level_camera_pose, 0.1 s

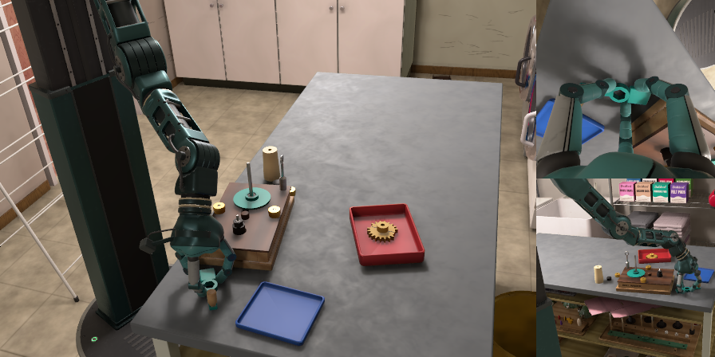R -175 732 831, 0 100 0, 14 0 99, 35, tips 0 -25 151, 21 12 150, -25 14 152. Base. Camera 747, -4 52 85, 100 7 0
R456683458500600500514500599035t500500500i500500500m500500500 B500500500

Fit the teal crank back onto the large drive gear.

R456681458500600500515500599020t500507497i493497498m514492494
